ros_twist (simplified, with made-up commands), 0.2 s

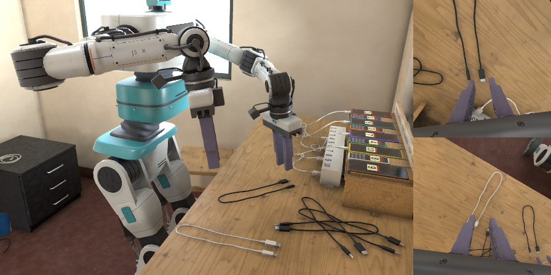R 407 -392 212, 18 0 -98, -34 94 -6, 30. L 514 -53 69, 12 13 -98, -74 67 0, 30. Base. Camera 663 -1071 557, -35 86 -37, 93 37 0

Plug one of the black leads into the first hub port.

right_twist: {linear: {x: 0.000, y: 0.000, z: 0.000}, angular: {x: 0.00, y: 0.00, z: 0.00}}
right_gripper: {position: 0.030}
left_twist: {linear: {x: 0.004, y: 0.002, z: -0.004}, angular: {x: 0.00, y: 0.00, z: 0.00}}
left_gripper: {position: 0.030}
cmd_vel: {linear: {x: 0.000, y: 0.000}, angular: {z: 0.00}}
